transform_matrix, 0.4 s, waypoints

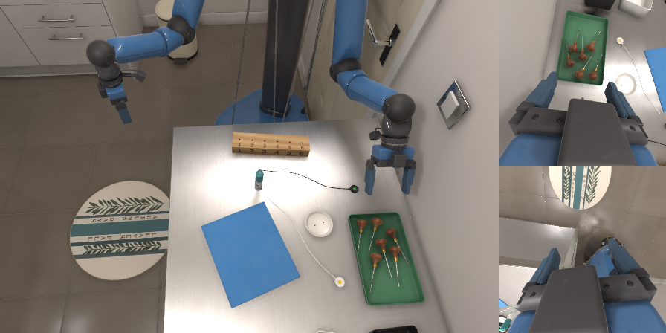R 586 -347 887, 5 -1 -100, -71 -71 -3, 94. L 581 516 944, 60 27 -75, 40 -91 0, 94. Base. Camera 1092 290 1757, -46 -16 -87, -37 93 2
right matrix: 0.705 -0.707 0.053 0.586 -0.708 -0.706 -0.010 -0.347 0.045 -0.030 -0.999 0.887; gripper: 0.094
left matrix: 0.687 0.405 0.603 0.581 0.302 -0.914 0.269 0.516 0.660 -0.003 -0.751 0.944; gripper: 0.094
base: 0.000 0.000 0.000

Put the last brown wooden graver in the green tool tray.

done
